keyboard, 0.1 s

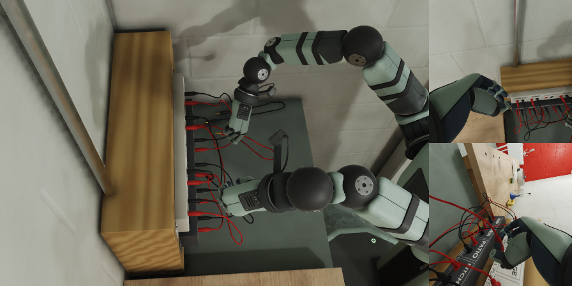R 30 1069 641, -49 87 -2, 2 0 -100, 2, tips 15 28 90, 16 48 92, 6 38 53, -8 36 46. L 33 776 356, -8 79 60, 90 -20 39, 9, tips 13 -29 105, 18 -50 105, 3 -50 105, -10 -51 102. Base. Camera 1363, -1 87 50, 100 1 0

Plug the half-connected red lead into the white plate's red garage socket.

R> a13 f3 s14 q1 j1 x2
